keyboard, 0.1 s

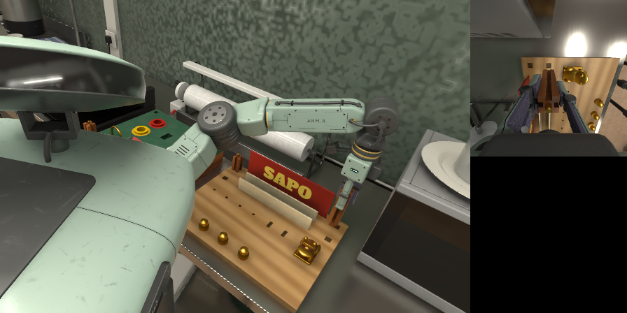R 340 524 568, 0 100 0, -61 0 -79, 27. Base. Camera 704, 6 59 80, 99 -11 0

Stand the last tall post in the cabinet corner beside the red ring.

> w1 x10 B 6 10 0.0
